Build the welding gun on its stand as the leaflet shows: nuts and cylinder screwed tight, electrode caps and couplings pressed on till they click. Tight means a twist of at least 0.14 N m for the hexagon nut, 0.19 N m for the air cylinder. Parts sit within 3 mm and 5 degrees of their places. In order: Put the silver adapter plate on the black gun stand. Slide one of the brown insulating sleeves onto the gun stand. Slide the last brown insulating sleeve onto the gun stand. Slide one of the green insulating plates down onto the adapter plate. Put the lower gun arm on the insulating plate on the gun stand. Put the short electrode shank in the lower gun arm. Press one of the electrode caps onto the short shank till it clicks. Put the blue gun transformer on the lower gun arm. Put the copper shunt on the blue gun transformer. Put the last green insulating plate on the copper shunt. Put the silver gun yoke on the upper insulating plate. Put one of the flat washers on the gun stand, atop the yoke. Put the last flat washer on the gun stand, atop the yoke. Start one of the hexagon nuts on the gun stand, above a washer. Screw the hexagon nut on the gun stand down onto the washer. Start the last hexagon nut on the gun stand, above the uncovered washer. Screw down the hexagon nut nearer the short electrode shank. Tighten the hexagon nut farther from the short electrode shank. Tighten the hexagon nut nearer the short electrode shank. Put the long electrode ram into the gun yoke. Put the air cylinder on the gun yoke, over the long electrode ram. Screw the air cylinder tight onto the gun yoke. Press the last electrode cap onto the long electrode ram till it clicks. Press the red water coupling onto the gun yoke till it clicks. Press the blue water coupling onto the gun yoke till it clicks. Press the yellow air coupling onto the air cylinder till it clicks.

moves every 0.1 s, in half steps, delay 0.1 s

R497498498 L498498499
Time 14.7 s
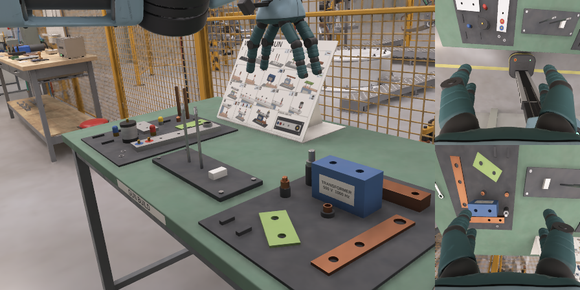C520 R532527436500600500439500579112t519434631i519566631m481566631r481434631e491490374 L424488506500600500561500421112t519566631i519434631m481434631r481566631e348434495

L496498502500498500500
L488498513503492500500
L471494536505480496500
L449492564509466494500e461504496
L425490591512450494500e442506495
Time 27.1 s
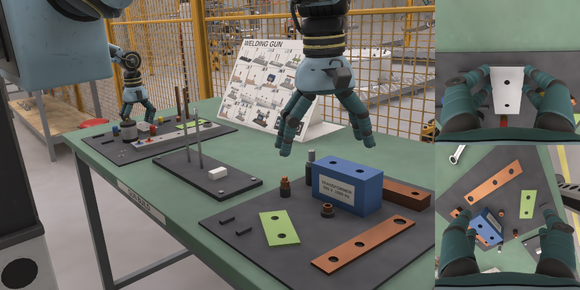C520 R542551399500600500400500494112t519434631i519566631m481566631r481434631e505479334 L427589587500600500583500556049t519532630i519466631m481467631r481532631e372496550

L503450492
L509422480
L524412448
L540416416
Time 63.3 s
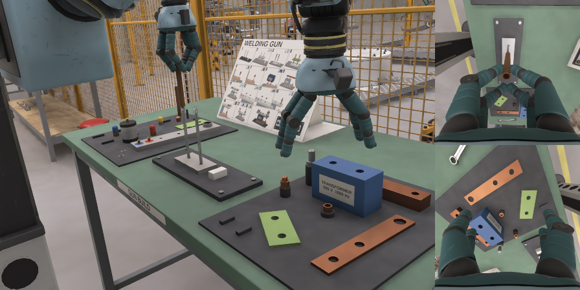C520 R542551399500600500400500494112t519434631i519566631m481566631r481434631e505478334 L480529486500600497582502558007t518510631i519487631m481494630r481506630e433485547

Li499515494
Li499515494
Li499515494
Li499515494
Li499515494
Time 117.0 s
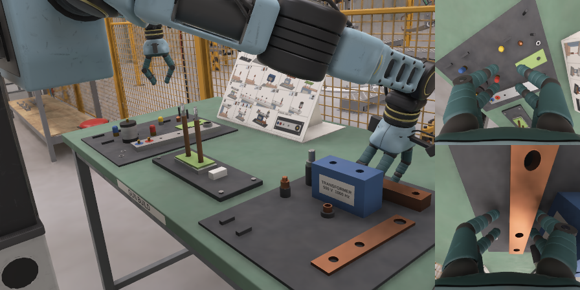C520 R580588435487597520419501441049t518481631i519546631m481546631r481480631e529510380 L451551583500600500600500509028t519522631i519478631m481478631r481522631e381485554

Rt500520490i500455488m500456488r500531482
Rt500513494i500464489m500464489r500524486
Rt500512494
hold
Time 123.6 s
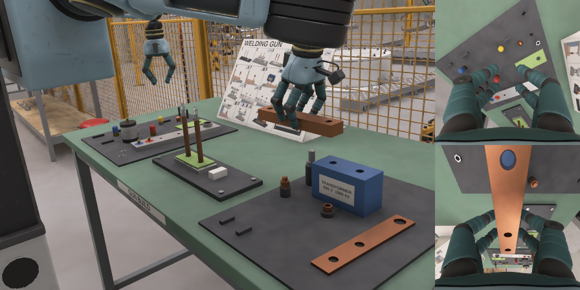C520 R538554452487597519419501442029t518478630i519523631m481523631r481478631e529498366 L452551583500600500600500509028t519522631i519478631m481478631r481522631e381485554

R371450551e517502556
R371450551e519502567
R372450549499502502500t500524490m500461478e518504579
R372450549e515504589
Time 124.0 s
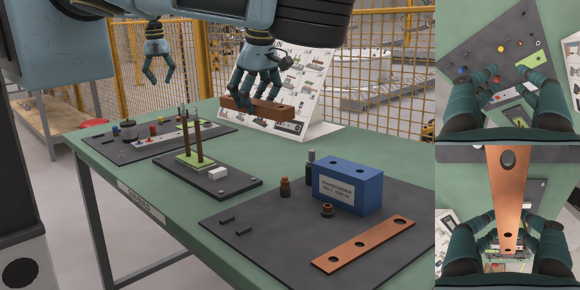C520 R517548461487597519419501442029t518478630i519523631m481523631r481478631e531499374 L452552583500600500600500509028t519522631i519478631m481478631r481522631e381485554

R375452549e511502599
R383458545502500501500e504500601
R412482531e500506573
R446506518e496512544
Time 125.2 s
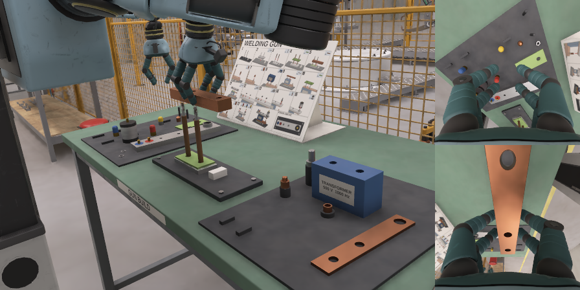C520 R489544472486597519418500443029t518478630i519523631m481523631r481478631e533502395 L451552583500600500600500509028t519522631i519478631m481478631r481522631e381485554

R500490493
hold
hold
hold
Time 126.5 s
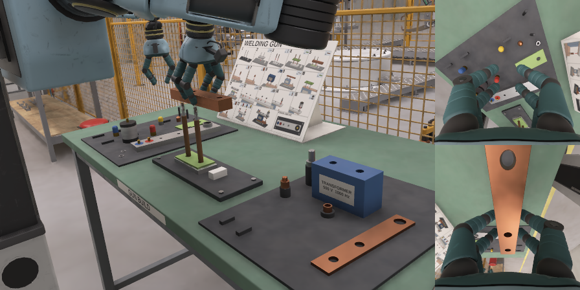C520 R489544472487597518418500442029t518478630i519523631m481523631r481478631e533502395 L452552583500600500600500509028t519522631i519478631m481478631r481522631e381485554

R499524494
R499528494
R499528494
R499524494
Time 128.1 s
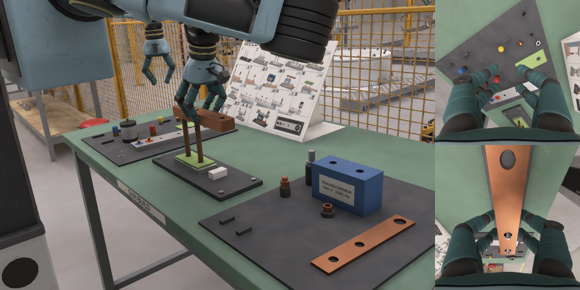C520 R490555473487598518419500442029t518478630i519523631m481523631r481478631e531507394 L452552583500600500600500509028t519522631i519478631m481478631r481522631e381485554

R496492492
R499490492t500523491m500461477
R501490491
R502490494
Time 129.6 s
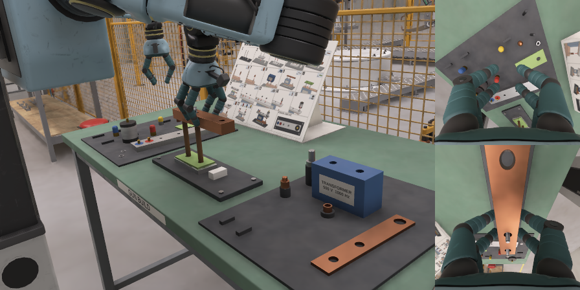C520 R490557472487598518419500442029t518478630i519523631m481523631r481478631e531507394 L452552583500600500600500509028t519522631i519478631m481478631r481522631e381485554

R499552494
R499558494
R501562496t500525488m500462479
R501564496
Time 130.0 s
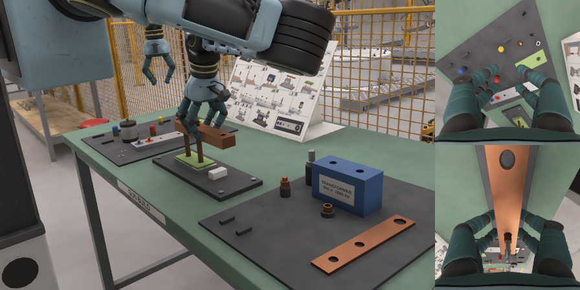C520 R489566472487598518418499443029t518478630i519523631m481523631r481478631e529511393 L452552583500600500600500509028t519522631i519478631m481478631r481522631e381485554

R498562496e490520500
R498548496e493514500
R499534494e494510501
R499518494e496506499
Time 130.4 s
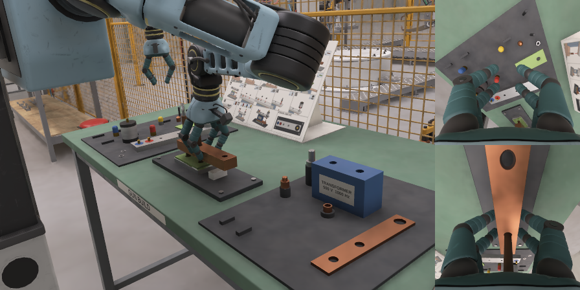C520 R489578472487598518418499442029t518478630i519523631m481523631r481478631e527515393 L452552583500600500600500509028t519522631i519478631m481478631r481522631e381485554

R499508494e497504500
hold
hold
hold
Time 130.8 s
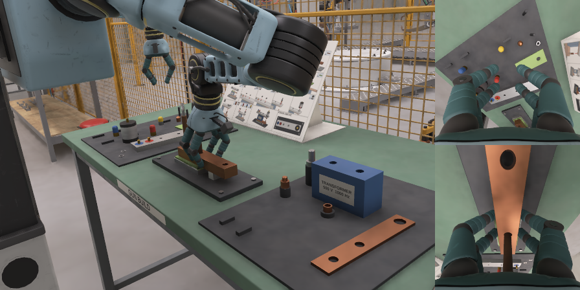C520 R489582472487598518418499443029t518478630i519523631m481523631r481478631e527517393 L451552583500600500600500509028t519522631i519478631m481478631r481522631e381485554

R500500497t500519493i500470487m500470487r500530486
Rt500507498i500489497m500489497r500511497
Rt500499500i500501500m500501500r500499500
Rt500497500i500503500m500503500r500497500
Rt500495500i500505500m500505500r500495500
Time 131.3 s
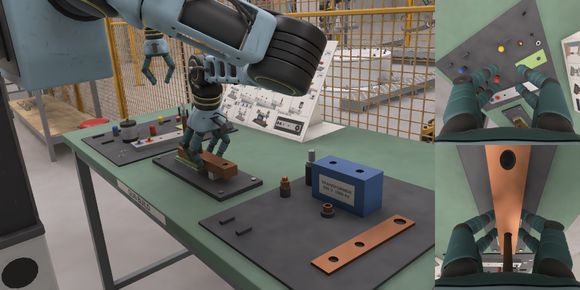C520 R489582472487598518418500443032t518477630i519525631m481524631r481477631e527517393 L451552583500600500600500509028t519522631i519478631m481478631r481522631e381485554

Rt500489501i500510500m500510500r500489500
Ri500508500
Rt500494501i500505500m500505500r500493500
hold
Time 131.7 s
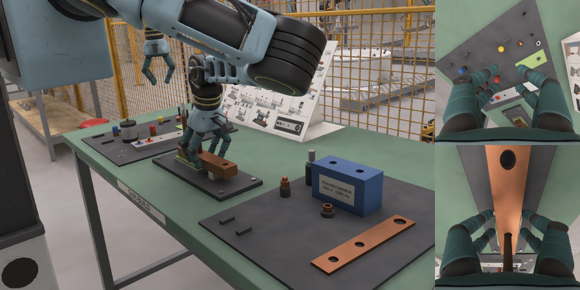C520 R490582472487598518418500443049t518467631i519532631m481532631r481468631e527517393 L451552583500600500600500509028t519522631i519478631m481478631r481522631e381485554

hold
R500496497
R500484497
R500466497
R500436497
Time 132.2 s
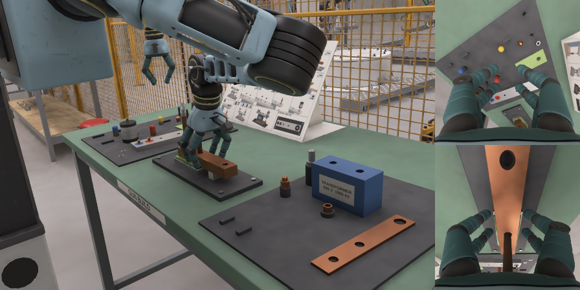C520 R489581472487598518418500443052t518466631i519534631m481534631r481466631e527517393 L451552583500600500600500509028t519522631i519478631m481478631r481522631e381485554

R500416497
R500430497
hold
hold
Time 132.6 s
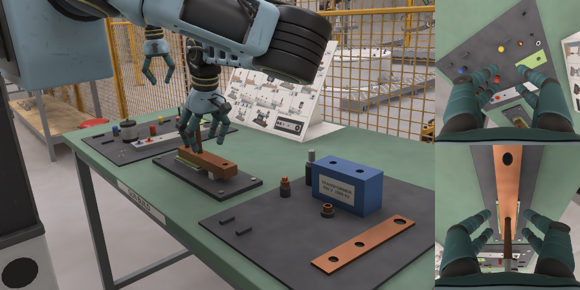C520 R490570472487598518418500443052t518466631i519534631m481534631r481466631e529513393 L451552583500600500600500509028t519522631i519478631m481478631r481522631e381485554

hold
hold
R518498478500478497500
R538500456497452493500t500506500i500494500m500494500r500506500
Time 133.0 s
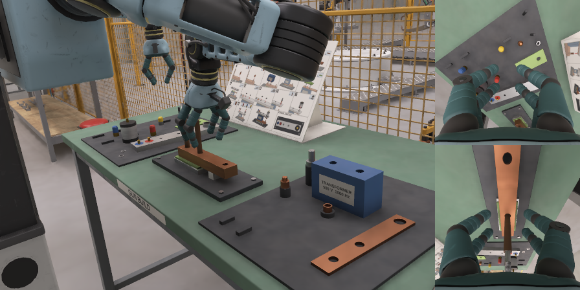C520 R490568472487598518418500443052t518466631i519534631m481534631r481466631e529512393 L451552583500600500600500509028t519522631i519478631m481478631r481522631e381485554

R562502429494424491500t500503499i500496499m500496499r500504499e515458444
R580504412494406488500t500512497i500482496m500482496r500518496e513452433
R588504403493394485500t500505500i500495500m500495500r500505500e509450428
R590504400493390485500t500504501i500497501m500496501r500504501
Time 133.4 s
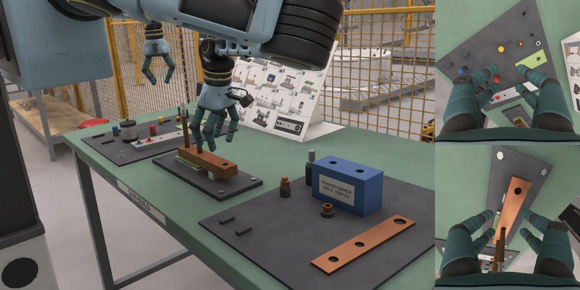C520 R497569465487598512438501421044t518470631i519530631m481530631r481469631e531506385 L451552583500600500600500509028t519522631i519478631m481478631r481522631e381485554

R592504398496388485500t500501501i500499501m500499501r500502501
R591504395497388483500t500512497i500482495m500482495r500519495
R590506397500388483500t500501500i500499500m500499500r500501500
R585510401502392484500t500500501
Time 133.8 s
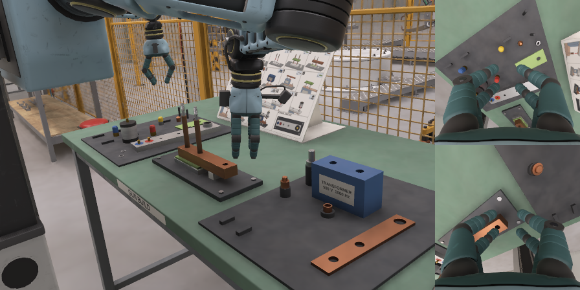C520 R514570446492600501506502400027t518477631i519521630m481521630r481479630e530499371 L451552583500600500600500509028t519522631i519478631m481478631r481522631e381485554

R565524426502418487500
R539536452501448491500
R518530478i500502501
R506516492
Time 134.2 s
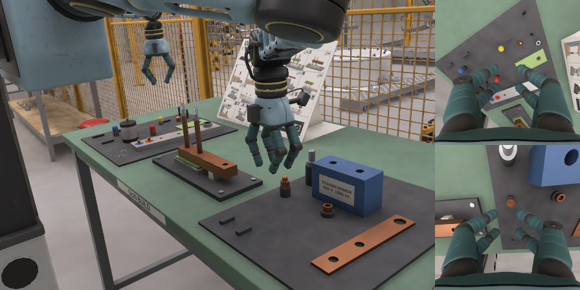C520 R526573432499600500554501416029t518477631i519522630m481522631r481478631e526496359 L451551583500600500600500509028t519522631i519478631m481478631r481522631e381485554

hold
hold
hold
hold
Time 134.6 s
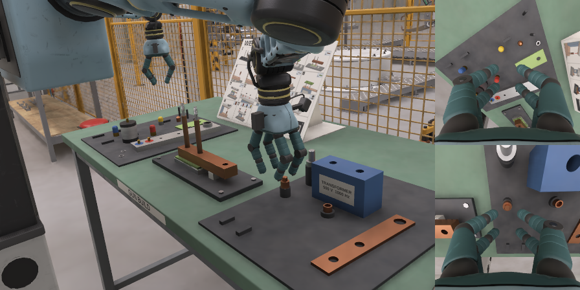C520 R527575432500600500557500418030t518477632i519523631m481523631r481477631e526496358 L451552583500600500600500509028t519522631i519478631m481478631r481522631e381485554

hold
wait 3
R500518500
R500536500
R500542500
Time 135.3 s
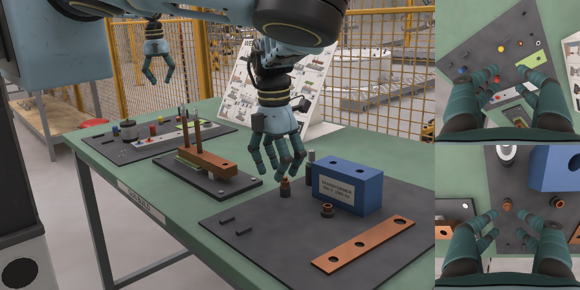C520 R527577432500600500557500418030t518477632i519523631m481523631r481477631e526496359 L451551583500600500600500509028t519522631i519478631m481478631r481522631e381485554

R500536500
R498526499
R498516499
R500508497
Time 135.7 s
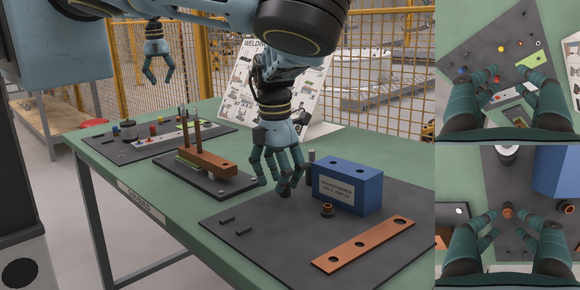C520 R527583432500600500557500418030t518477632i519523631m481523631r481477631e526499361 L452552583500600500600500509028t519522631i519478631m481478631r481522631e381485554

hold
hold
Rt500507499i500494500m500495500r500505500
Rt500512499i500488500m500489500r500511500
Rt500506500i500491500m500491500r500509500
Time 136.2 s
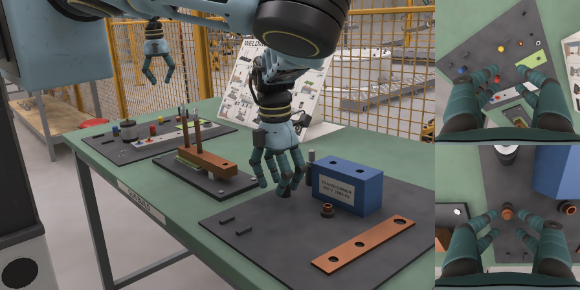C520 R527584432500600500557500418028t518478631i519523631m481522631r481478631e526499361 L451551583500600500600500509028t519522631i519478631m481478631r481522631e381485554

Rt500503499i500494498m500495499r500505499
Rt500506498i500490496m500492497r500508497
Rt500510496i500486494m500489495r500512495
hold
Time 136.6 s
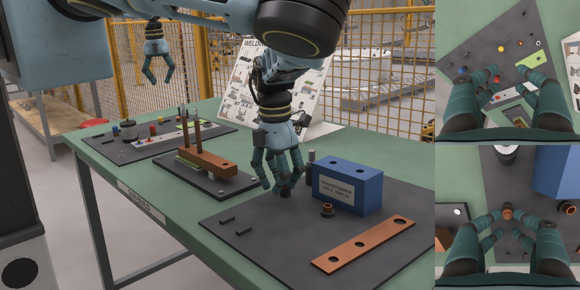C520 R527584432500600500557500418015t518485631i519515631m481513630r481487630e526499361 L451551583500600500600500509028t519522631i519478631m481478631r481522631e381485554

Rt500510497i500486495m500492497r500508497
Rt500510496i500485494
hold
hold
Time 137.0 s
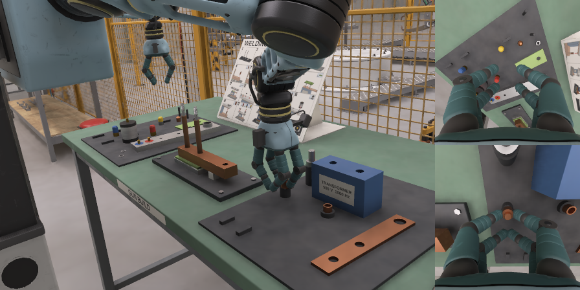C520 R527584432500600500557500418013t518486631i519515631m481506627r481494628e526499361 L451551583500600500600500509028t519522631i519478631m481478631r481522631e381485554

R498492499
R498480499500498500500
R498448499500488500500
R494418501498474499500
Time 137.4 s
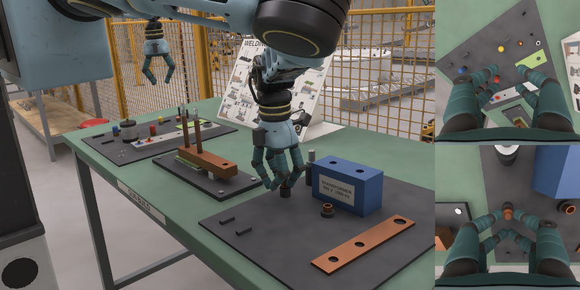C520 R527583432500600500558500418013t518487630i519515631m481506628r481494628e526499360 L452551583500600500600500509028t519522631i519478631m481478631r481522631e381485554

R486404510500456500500
R472412519500438500500e510468510
R458436532499418502500e518480527
R447458541499402502500
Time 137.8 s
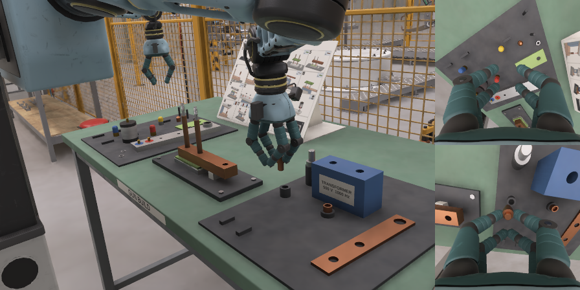C520 R525569433500600501574500433013t518487630i519515631m481506628r481494628e526494359 L451551583500600500600500509028t519522631i519478631m481478631r481522631e381485554

R439474545499392502500
R438480547500388500500
R435484547500388500500
R435488547500390500500
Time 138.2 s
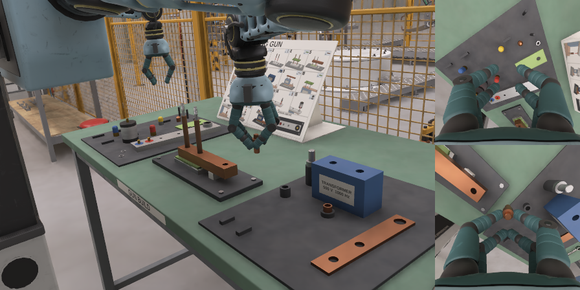C520 R516563441500600500599500486013t518487630i519515631m481506628r481494628e530494367 L452552583500600500600500509028t519522631i519478631m481478631r481522631e381485554

R440502543502398501500
R449520537502412501500e512508562
R465540525502440501500
R482550512500468500500
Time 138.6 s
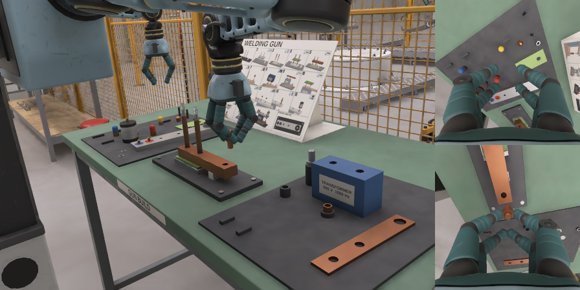C520 R506563449500600500589500545012t518487630i519515631m481506628r481494628e533495378 L451552583500600500600500509028t519522631i519478631m481478631r481522631e381485554

R492540501
R497522498
hold
Rt500506498i500489496m500499500r500501500
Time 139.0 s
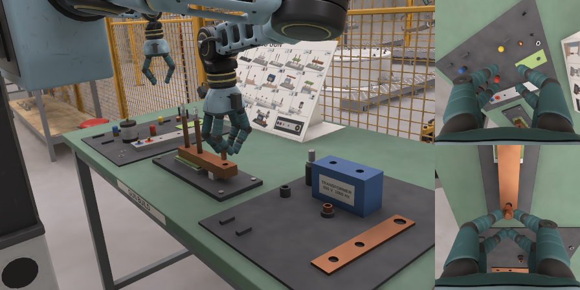C520 R504570451500600499582500558012t518487630i519515631m481506628r481494628e533498382 L451552583500600500600500509028t519522631i519478631m481478631r481522631e381485554

R500500497502500501500t500504499i500493498m500503501r500497501
hold
hold
hold
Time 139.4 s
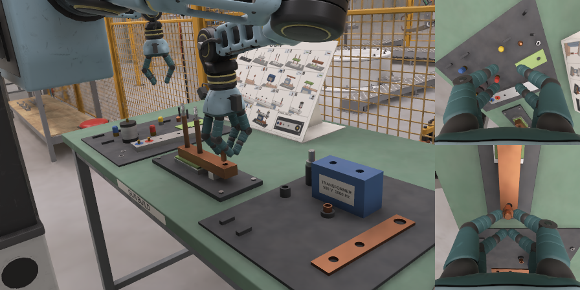C520 R504570451500600500582500558013t518486631i519516631m481508628r481492628e533498382 L451552583500600500600500509028t519522631i519478631m481478631r481522631e381485554

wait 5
R501504498
R503508500
R503508500
R501504498501500498500
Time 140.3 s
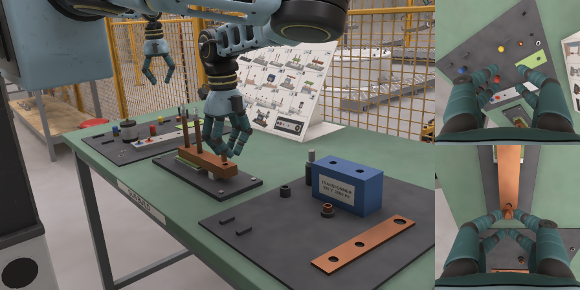C520 R504571451500600500582500558014t518486631i519516631m481509629r481491629e533498382 L451552583500600500600500509028t519522631i519478631m481478631r481522631e381485554

hold
hold
hold
hold
